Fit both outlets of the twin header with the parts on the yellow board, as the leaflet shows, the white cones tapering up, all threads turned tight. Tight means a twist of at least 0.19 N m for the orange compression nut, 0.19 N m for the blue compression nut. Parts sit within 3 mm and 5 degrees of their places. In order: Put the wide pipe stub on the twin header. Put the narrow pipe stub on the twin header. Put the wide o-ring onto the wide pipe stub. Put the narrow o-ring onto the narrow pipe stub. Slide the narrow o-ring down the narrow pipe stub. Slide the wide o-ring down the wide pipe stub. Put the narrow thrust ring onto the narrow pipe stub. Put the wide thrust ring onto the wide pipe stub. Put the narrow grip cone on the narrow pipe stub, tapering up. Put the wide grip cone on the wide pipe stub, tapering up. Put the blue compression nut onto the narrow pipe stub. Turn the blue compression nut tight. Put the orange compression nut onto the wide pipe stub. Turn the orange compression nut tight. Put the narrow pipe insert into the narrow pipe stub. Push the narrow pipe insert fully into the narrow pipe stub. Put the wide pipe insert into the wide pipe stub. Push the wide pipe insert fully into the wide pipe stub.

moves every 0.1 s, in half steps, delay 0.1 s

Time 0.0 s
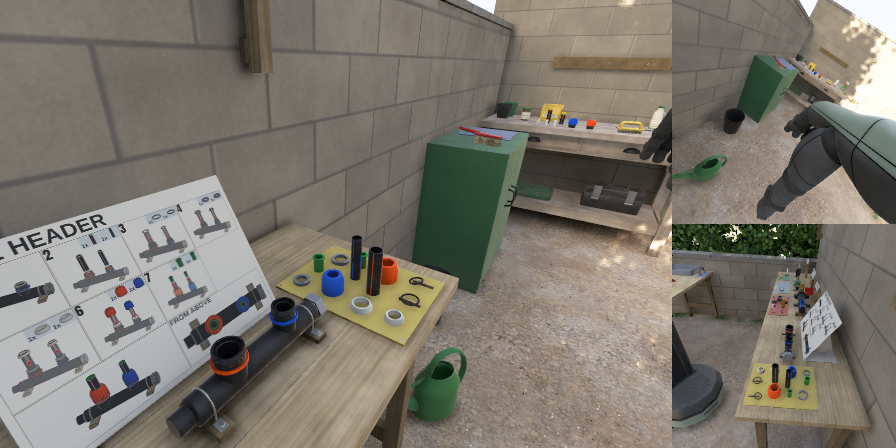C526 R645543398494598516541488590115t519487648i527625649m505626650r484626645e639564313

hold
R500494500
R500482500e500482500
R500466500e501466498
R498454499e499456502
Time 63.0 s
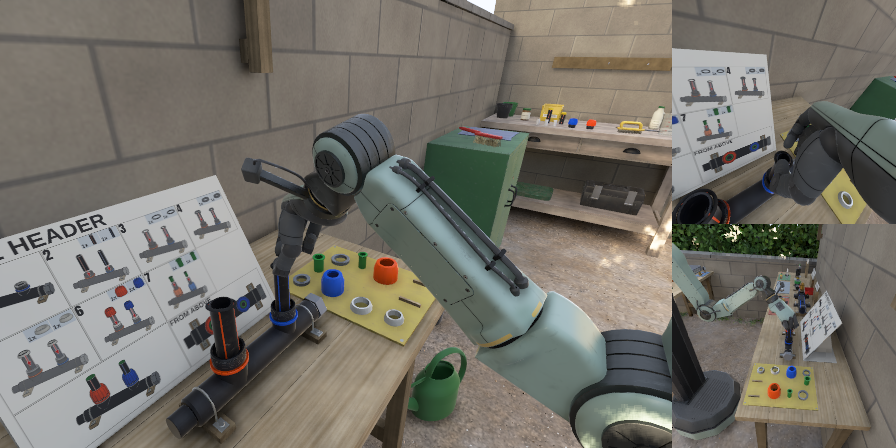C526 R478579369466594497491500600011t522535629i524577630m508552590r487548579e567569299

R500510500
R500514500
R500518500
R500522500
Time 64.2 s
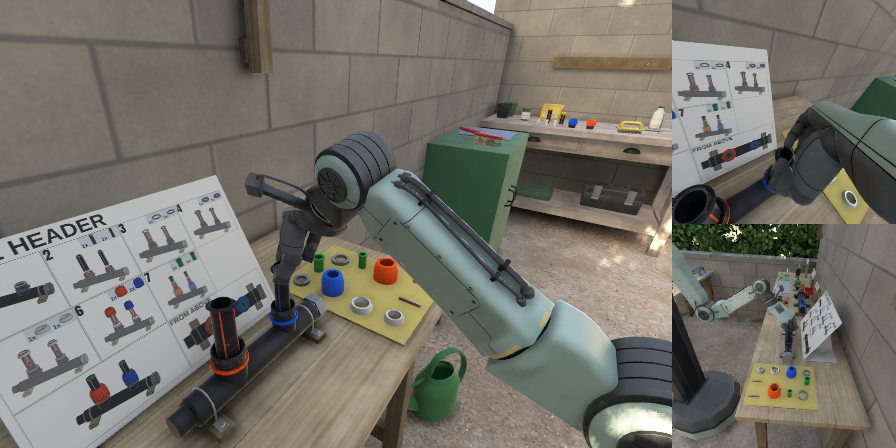C526 R478583369465594498491499600010t523536627i524577629m508552589r487549579e568570298

R500536500m500500496r500500496
R500548500498500504500t499503500m501500496r500500497
R498562501498500507500t499504500i500497500m501500496r500500497
R500574503498500507500m500500496r500501497
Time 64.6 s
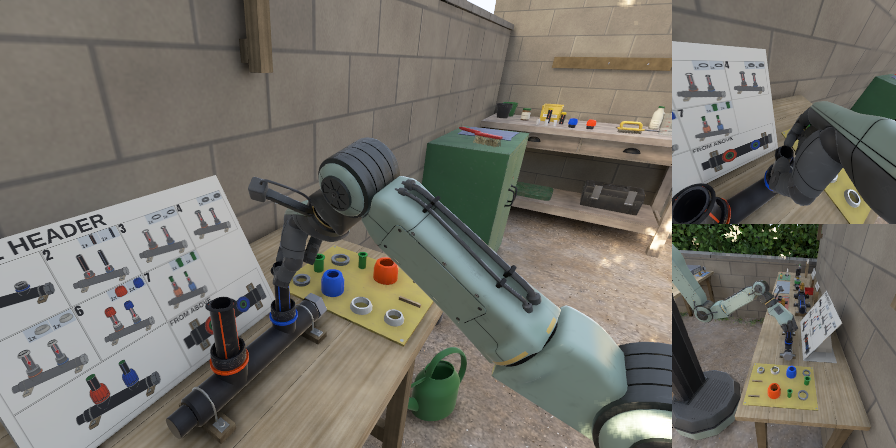C526 R478585369462592498492499600009t524536626i524577628m508552584r487549574e570571297

R500580503496500505500t499505500i500496500m500500496r500501497
R498584501m500500496r500501497
R497590502m500501497r500501497
R497588502m500501498
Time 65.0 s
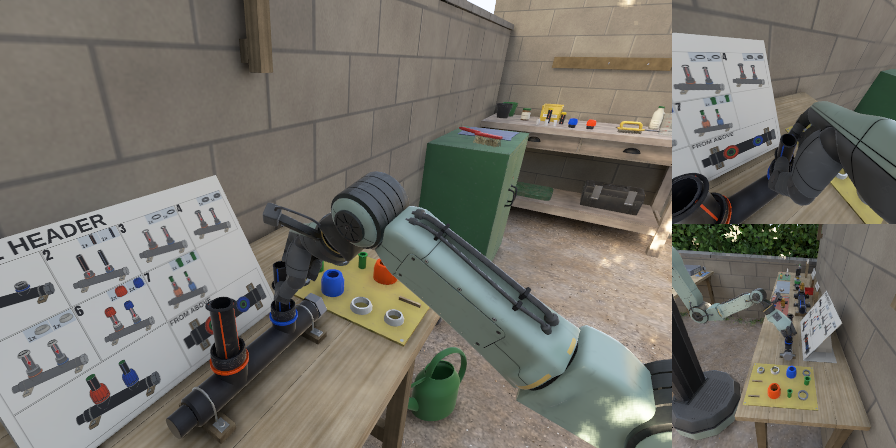C526 R478592369456590498492498600009t525536626i524576627m508552579r487550570e575573294

R497580502m500502498r500501498
R497560502
R497544502
hold
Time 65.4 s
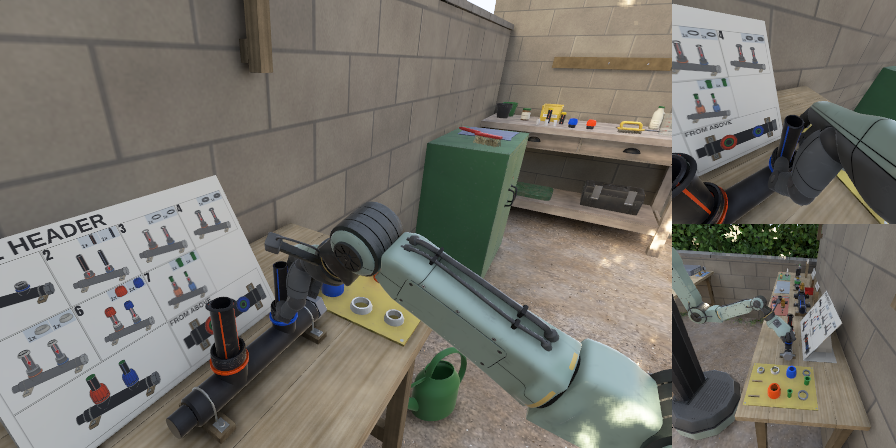C526 R478601369457590498492498600010t525536626i524576627m508554576r487551568e577574293

R498532504
R498516504
R498500504
R497498502
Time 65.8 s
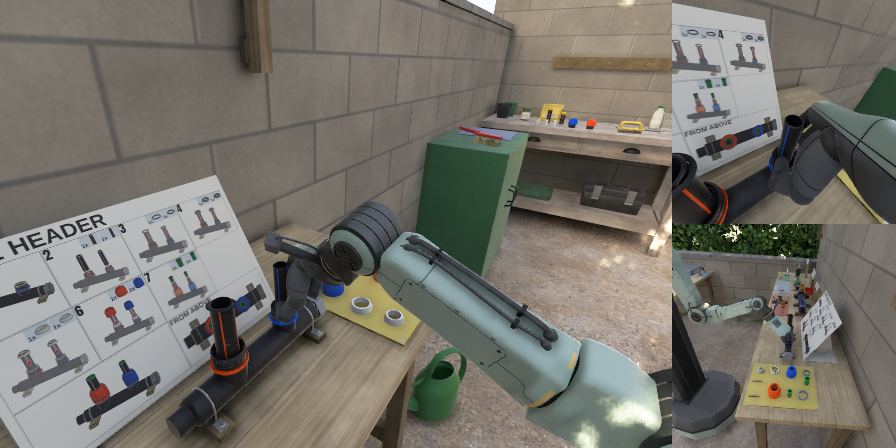C526 R478601369457590497492499600010t525536627i524576628m508554576r487551568e577574293

Rt499504499r500501500
R500500503t500503499i500499500
Rt500502500i500500501m500500501
Rt500501500r500500501
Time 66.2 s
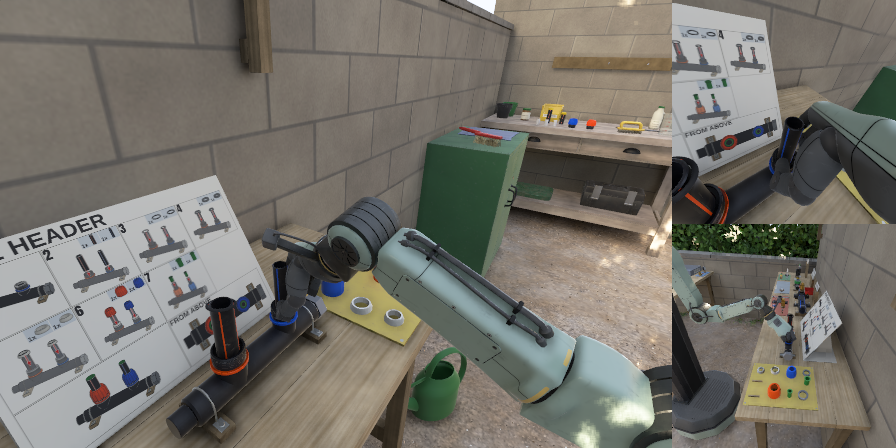C526 R478600369458591497492500600010t523536628i524576629m508554576r487552568e576573293

Ri500499500
R500500503t500500499i500499499m500500499r500499500
R500496503t500499500i500500499m500500499r500500499
R498492501t500499500i500501499
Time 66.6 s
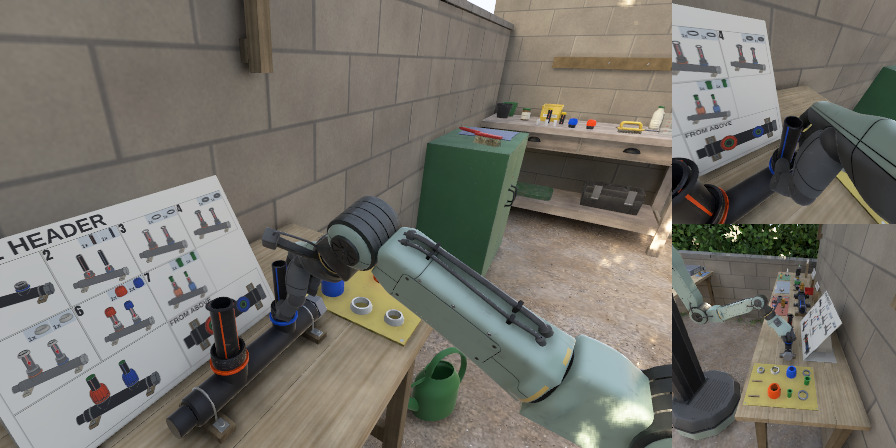C526 R478600369458591497492500600011t523536628i524577630m508554576r487551568e576573293

R500486500t500498500
R500478500t500497500i499503500
R501466502t500492501i499507501m500499504r500498504
R500452500t500490502i499510501m500498508r500499506
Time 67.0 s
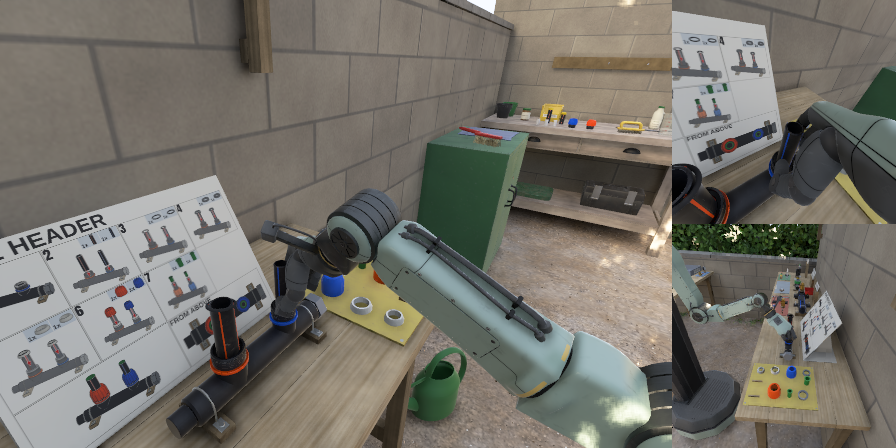C526 R478597369458591497492500600014t523534628i523578629m508554576r487552567e576573294

R500434500t499490503i498510503m500498509r500499507
R498420497t499494502m500499508r500499507
R488426484499502498500i499504502m500500506r500499506
R477438465499506496500r500499505
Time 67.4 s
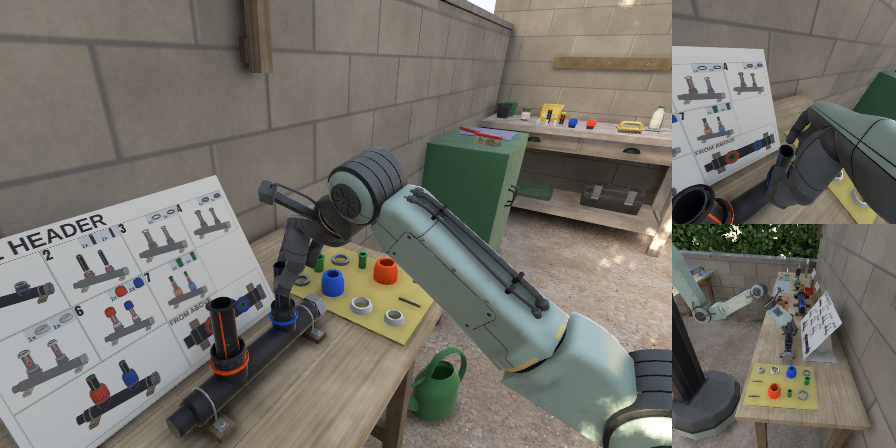C526 R478583369458591497492499600029t522522631i522589632m508552585r487550575e572571296

R462456441500508493500m500501502
R447474422500510490500m500500501
R441492414500512490500
R446504420500510493500
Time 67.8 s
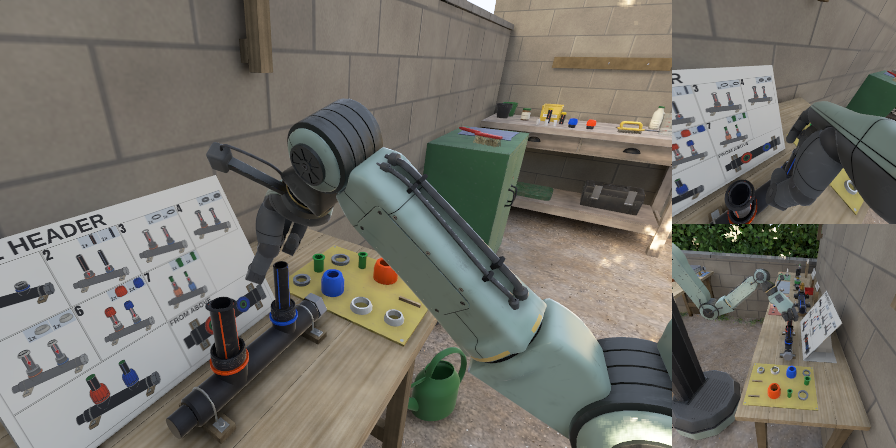C526 R470573357462592500498500600031t522522631i521591632m508552589r487549580e562568295

R463514443499506496500
R478518467
R491514484499500498500
hold
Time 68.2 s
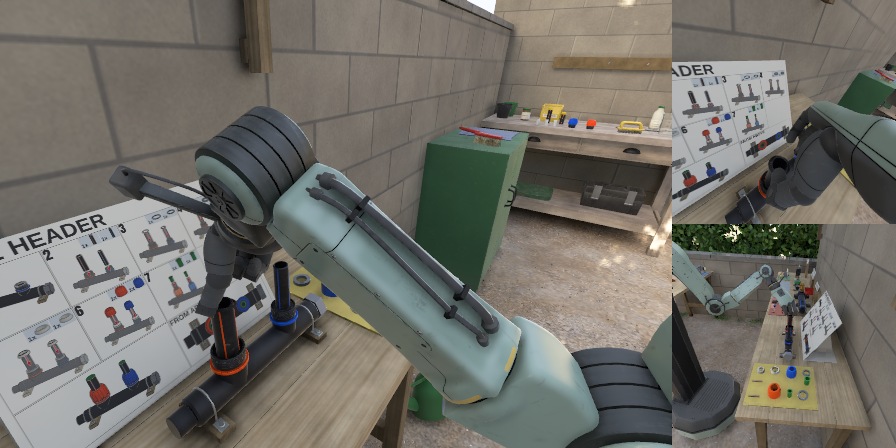C526 R462575344465594502504499600031t522522631i521591632m508552589r487549580e556566290

hold
hold
R502502509t501503498i501497498
R501504514t500505498i501493498
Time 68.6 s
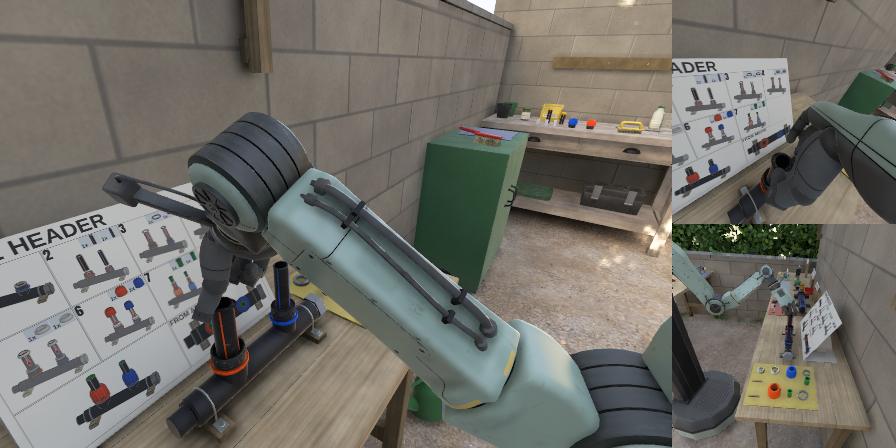C526 R461576344466594502504500600031t522522631i521591632m508552589r487549580e555566290

R501508514i501496498
R501510512t500503499i500496499
R502512506i500496500
R501510502t500502500
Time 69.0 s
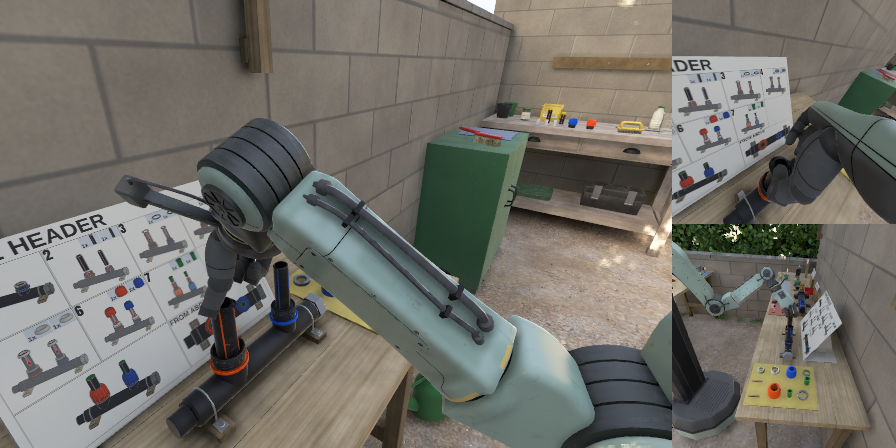C526 R462577347466594501504500600023t522526629i522585630m508552589r487549580e556566291

R500510500t500504500i500497500
R500510500t500504500
R500508500t500501499i500498499r500500499
R500510500t500503499i501495498m500500497r500500497
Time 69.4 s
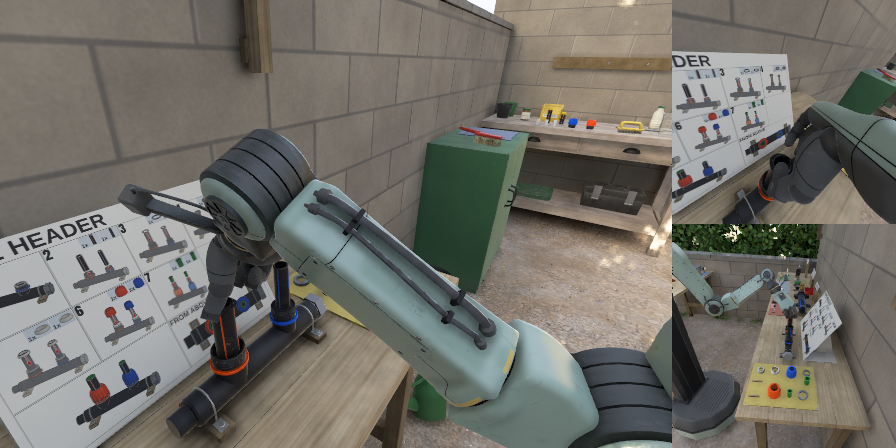C526 R462579346466594501504500600018t522530628i523582630m508552589r487549580e557567291

R498512501t500505499i501493498m500500496r500500496
R500512500
R500508500t500500502i499504502m500500503r500499503
R500506500t499497502
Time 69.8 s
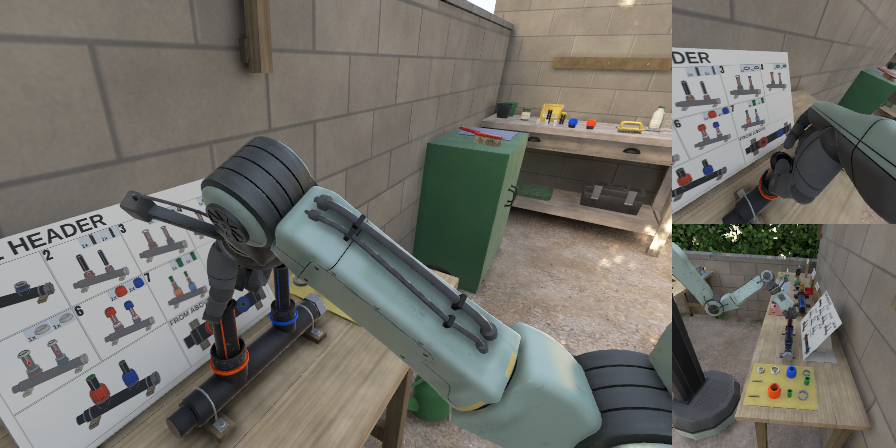C526 R462581346466594501504500600010t523535627i524575628m508552585r487549576e557567291

Rt499496503r500500503
Rt499496501
Rt499497502
hold
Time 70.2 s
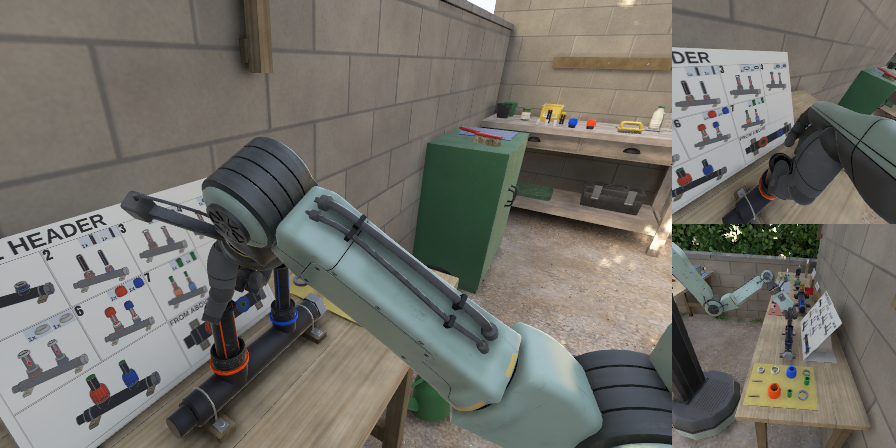C526 R462581346466594501504500600016t523532628i523581631m508552590r487548580e557567291

R500498500
R500492500
R498488497t499499501
R498488491t499500500
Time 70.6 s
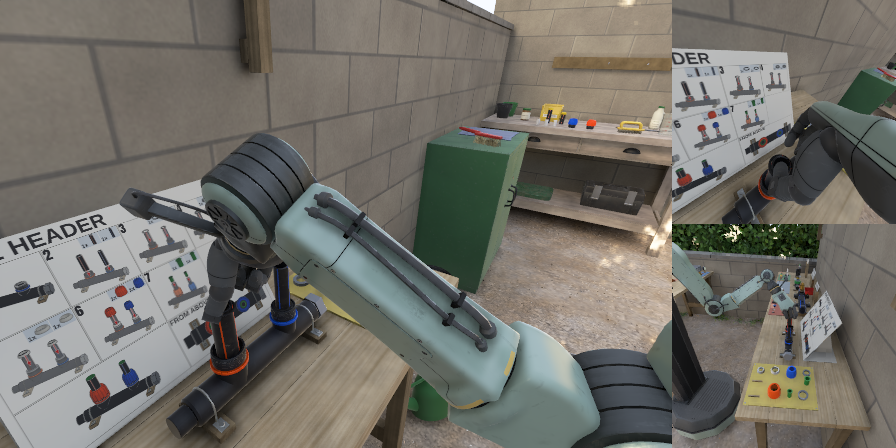C526 R462580346466594501504500600018t522530630i523581631m508552590r487548580e557567291

R500492490t500501499
R500498490
R500502493
R499506496
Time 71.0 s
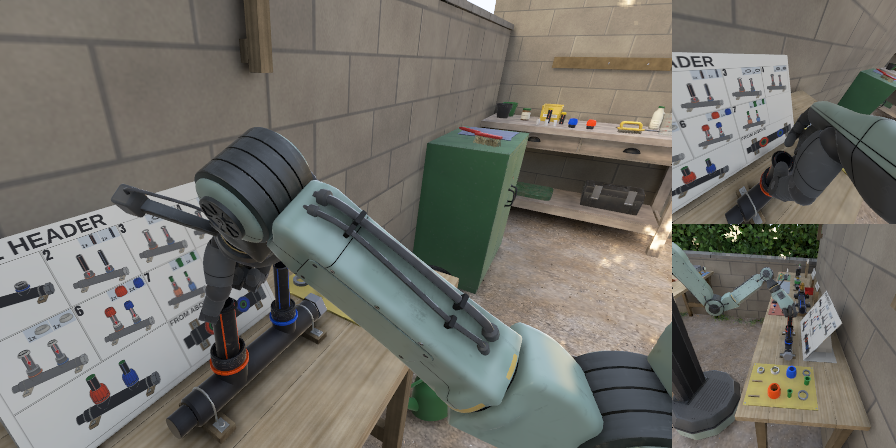C526 R462579344466594501504500600017t522531629i523581631m508552590r487548580e557567290

R499508498
R500510500
R500510500
R500512500
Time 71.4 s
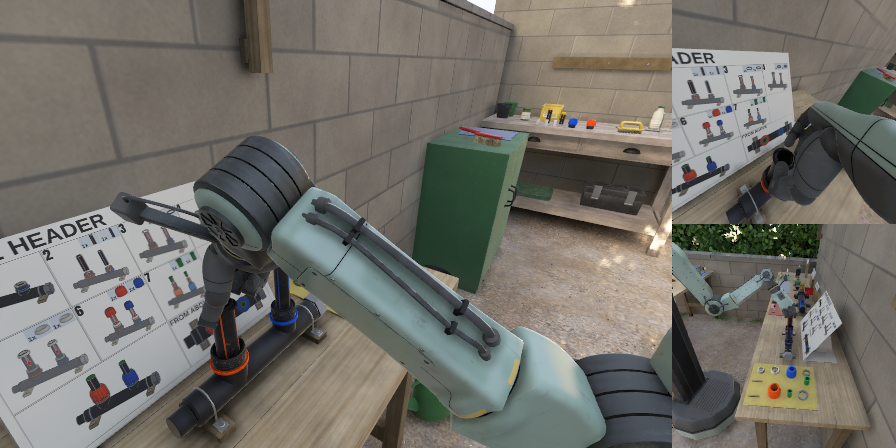C526 R461580344466594501504500600017t522531628i523581631m508552590r487548580e557567290

R500518500
R501522502
R501524502
R501530502
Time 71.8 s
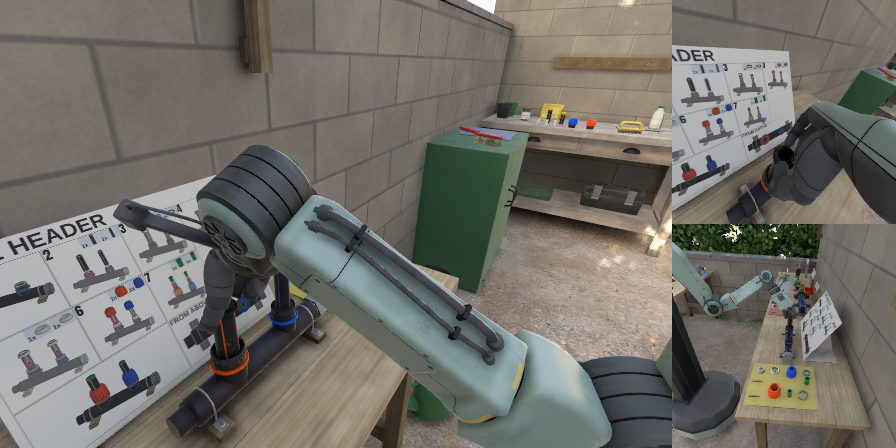C526 R462582344465594502503500600016t523531628i523581630m508552590r487548580e558567290

R500528500
hold
Rt499500502
Ri500501502
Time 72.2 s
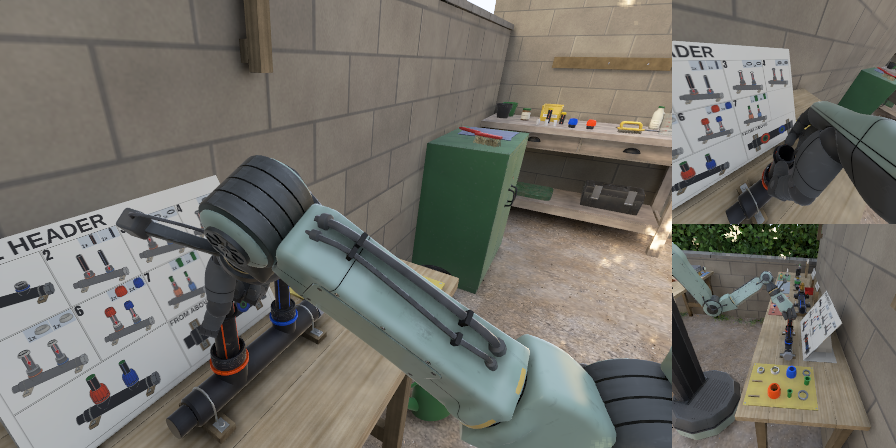C526 R462583344465594502504499600017t523531628i523581629m508552590r487548580e559568289

hold
hold
R500524500498502501500t498500501
R501532502498500504500i499502502
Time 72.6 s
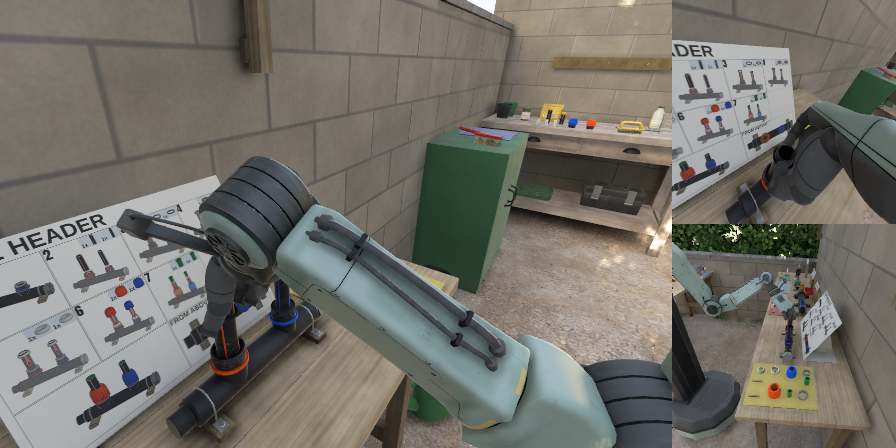C526 R462584344465594502504499600016t523531629i523581630m508552590r487548580e559568289

R501540502499500506500
R500552500499500506500i499502503
R500570500499500506500
R498588501498500504500t497500502m499501503
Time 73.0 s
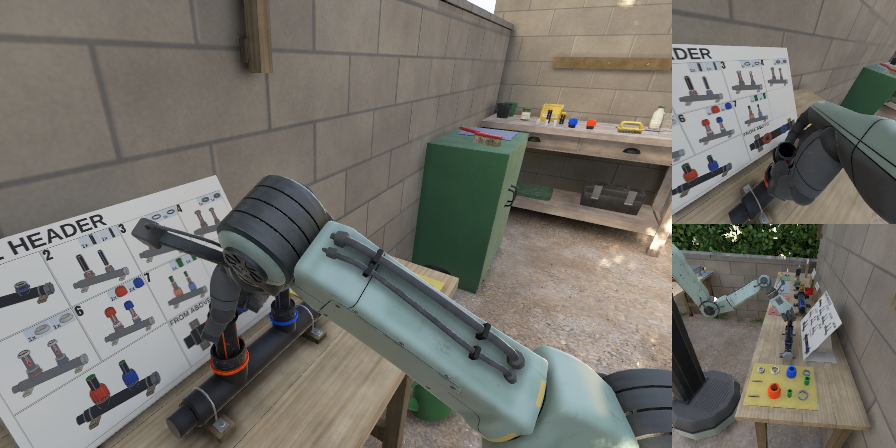C526 R462586344459591503504499600016t524531628i523581630m508552587r487548580e562569289

R497588502i498503503
R497576502t497500503
R498566501
R497560500
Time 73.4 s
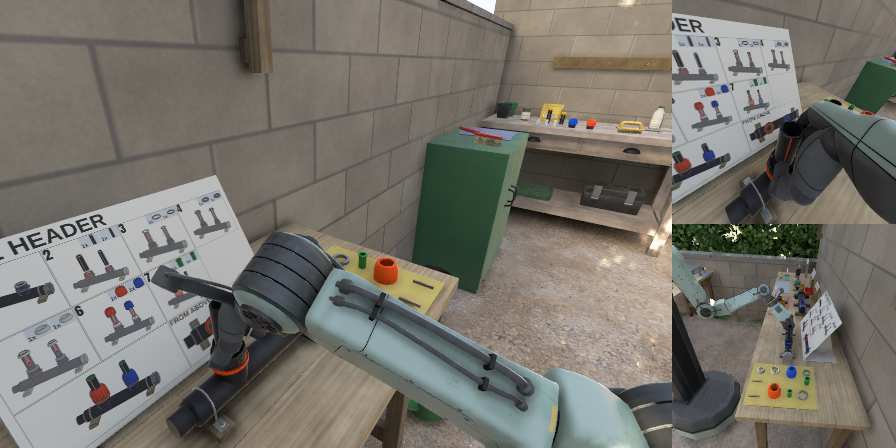C526 R462599344457590502504499600016t522532628i523580630m507553589r487548580e567572287

R497550502m500500501
R498542501498500497500i498504503
Rm500499501
R497538502t497499503
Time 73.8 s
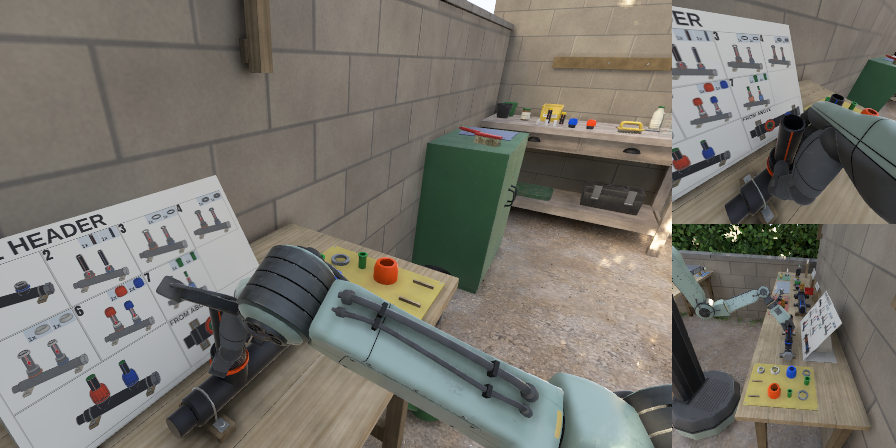C526 R462600344456590502504500600016t523532628i523581630m508553590r487548580e568572287

R497522502
R497504502i498504504
R497502502t496498503
Ri499504502
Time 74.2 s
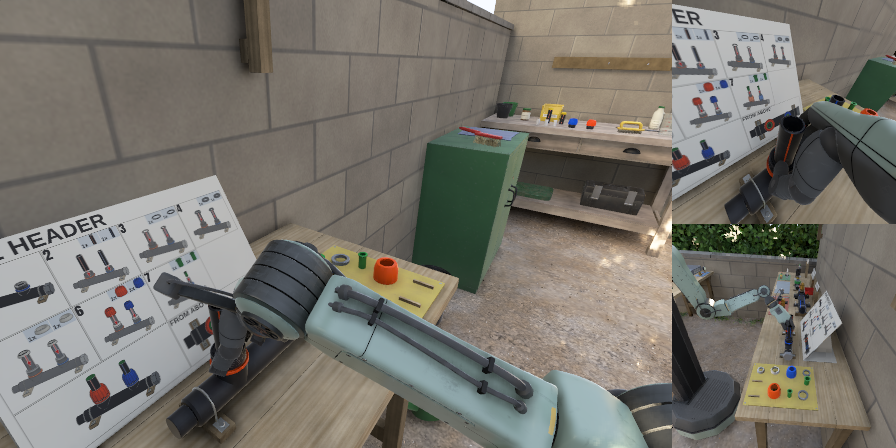C526 R462600344457590501504500600016t522532630i523582632m508552590r487548580e568572287

Rm501500500
Rt498499501
R498506501t499498500i499502500
Rt499494500i499506500m500501500
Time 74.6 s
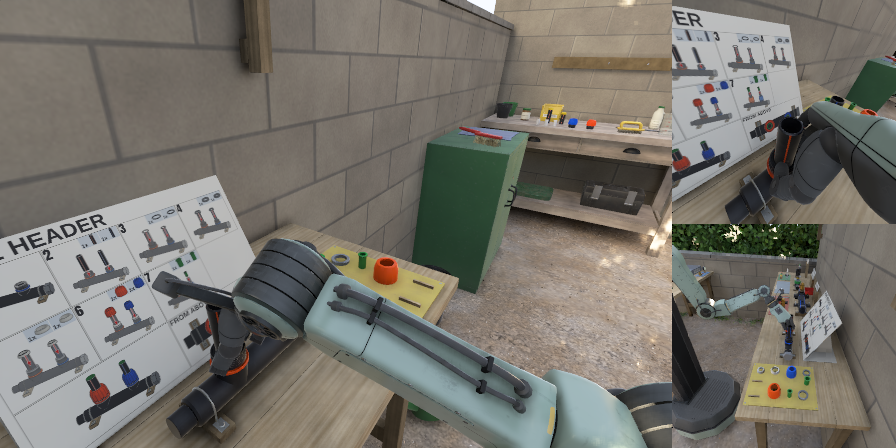C526 R461599344457590502504500600017t521531630i522583632m508552590r487548580e568572287

R498504501t499490500i498510499
R500500500t499489500i498510499
R500494500t500491500i500502498
R500486500t501496499i501497498m500500499
